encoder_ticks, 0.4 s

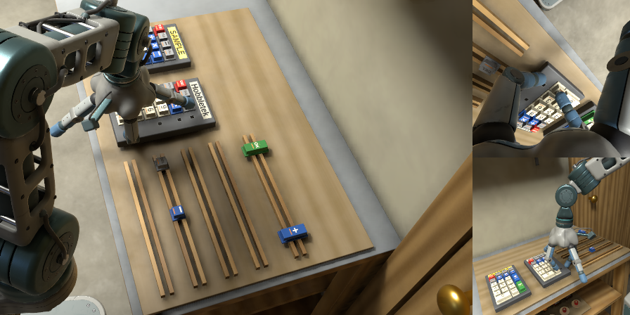R joints 0 -62 3 125 -9 44 -35, 344 311 57, -4 17 -98, -24 96 17, 29, tips 0 -25 157, 124 0 138, 0 23 155, -124 0 138. Torso joints 529. Camera 406 -337 865, 14 56 -82, 99 -10 10
2046,1346,2080,3470,1945,2552,1646,29,0,-25,157,124,0,138,0,23,155,-124,0,138,529

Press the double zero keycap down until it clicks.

2059,1363,2068,3442,1987,2641,1593,32,0,-25,157,124,0,138,0,25,159,-124,0,138,529
